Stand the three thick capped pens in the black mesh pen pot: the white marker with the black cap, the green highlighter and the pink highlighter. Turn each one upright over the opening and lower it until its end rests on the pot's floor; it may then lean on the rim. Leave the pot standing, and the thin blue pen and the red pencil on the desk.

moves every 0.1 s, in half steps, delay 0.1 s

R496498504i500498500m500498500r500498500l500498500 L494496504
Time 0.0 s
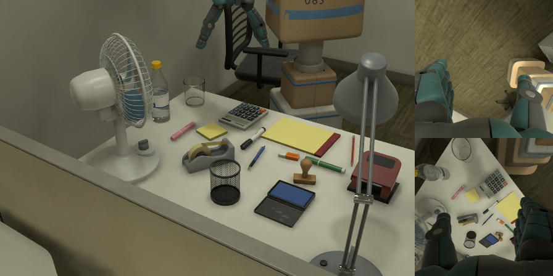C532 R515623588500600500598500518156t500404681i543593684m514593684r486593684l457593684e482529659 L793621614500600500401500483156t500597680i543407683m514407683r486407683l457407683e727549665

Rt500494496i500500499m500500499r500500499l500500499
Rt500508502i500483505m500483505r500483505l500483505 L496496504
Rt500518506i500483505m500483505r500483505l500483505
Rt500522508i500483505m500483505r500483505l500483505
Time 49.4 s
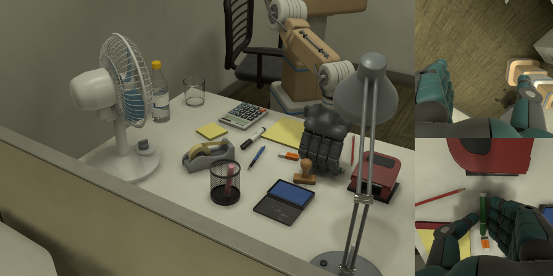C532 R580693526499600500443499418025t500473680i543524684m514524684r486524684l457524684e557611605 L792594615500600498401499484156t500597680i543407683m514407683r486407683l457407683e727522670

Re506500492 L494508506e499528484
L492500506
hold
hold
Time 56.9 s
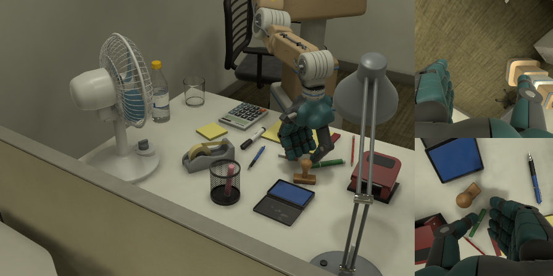C532 R567686524502600498442503581025t500473680i543524684m514524684r486524684l457524684e546619607 L792597615500600498401499484156t500597680i543407683m514407683r486407683l457407683e727525670

hold
hold
hold
R500512504
R502526504
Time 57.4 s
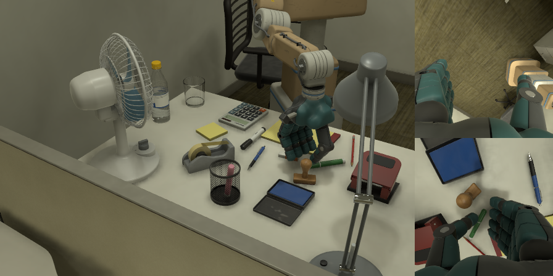C532 R567686524501600497442503581025t500473680i543524684m514524684r486524684l457524684e546620607 L792597615500600498401499484156t500597680i543407683m514407683r486407683l457407683e727525670

R502532502
R502528502
R500520504
R498512506
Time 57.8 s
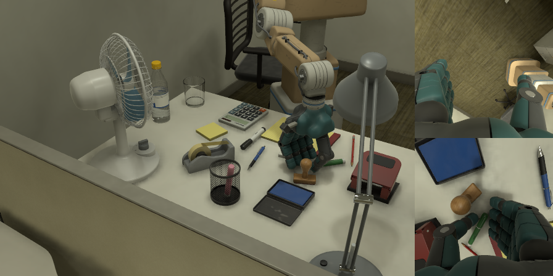C532 R568693524501600498442503581025t500473680i543524684m514524684r486524684l457524684e547619607 L792597615500600498401499484156t500597680i543407683m514407683r486407683l457407683e727525670

R498504504
hold
hold
hold
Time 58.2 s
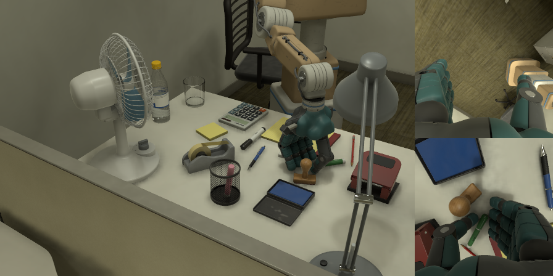C532 R568694524502600498442503581025t500473680i543524684m514524684r486524684l457524684e548618606 L792597615500600497401499484156t500597680i543407683m514407683r486407683l457407683e727525670

R494498504t500505500i500494500m500494500r500494500l500494500
R490496502
hold
R496498504t500505500i500494500m500494500r500494500l500494500
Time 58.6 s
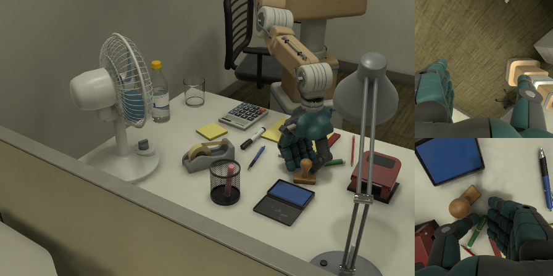C532 R567694524501600498442503581017t500476680i543519684m514519684r486519684l457519684e547618606 L792597615500600498401500484156t500597680i543407683m514407683r486407683l457407683e727525669

R498500506t500505500i500494500m500494500r500494500l500494500
hold
Rt500505500i500494500m500494500r500494500l500494500
Rt500499500i500494500m500494500r500500499l500494500
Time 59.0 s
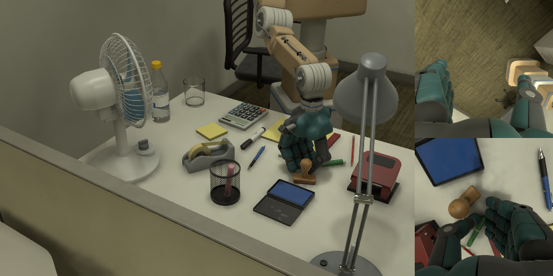C532 R567694524502600498442503581009t500480680i543514684m514514684r486514684l457514684e547618606 L792597615500600498401499484156t500597680i543407683m514407683r486407683l457407683e727525670

Ri500494500m500494500l500494500
Rt500505498i500498499m500498499r500498499l500498499
Rt500512496i500497498m500498498r500498498l500498498
Rt500516494i500495497m500496498r500496498l500496498
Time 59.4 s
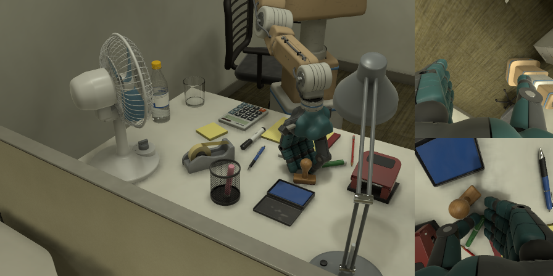C532 R567694524502600498442503581007t500478681i543511684m514511684r486512684l457511684e547618606 L792597615500600498401499484156t500597680i543407683m514407683r486407683l457407683e727525669

hold
Rt500513495m500495498r500495498l500495498
hold
hold
R498492504
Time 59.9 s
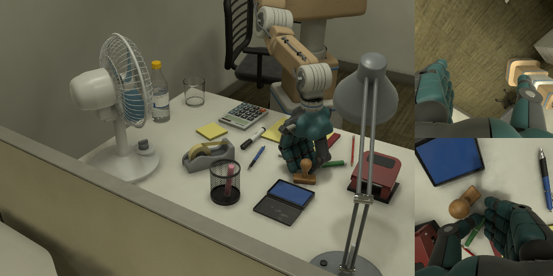C532 R567694524502600498442503581005t500481680i543512683m514512683r486512684l457512683e547618606 L792597615500600498401499484156t500597680i543407683m514407683r486407683l457407683e727525670

R498482506
R498472510496498502500
R497466516492496506500
R495450522486494509500
